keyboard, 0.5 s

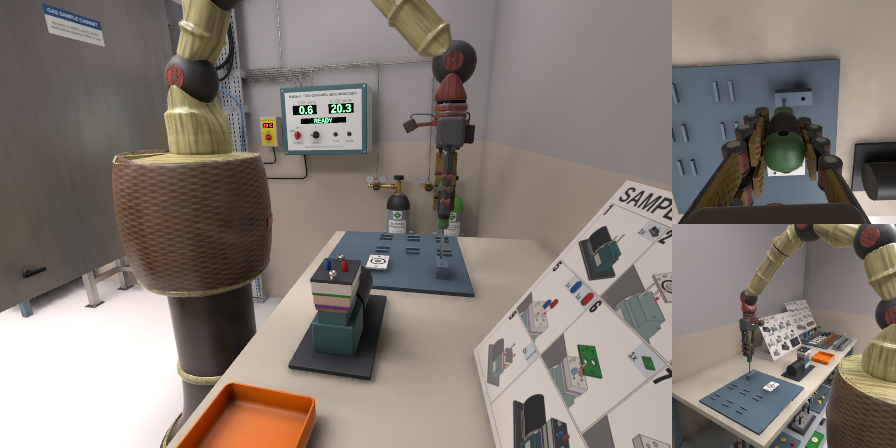R 231 166 709, 0 100 1, -25 1 -97, 30. Camera 336, -1 28 96, 100 3 0

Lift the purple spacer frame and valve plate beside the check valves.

> z22
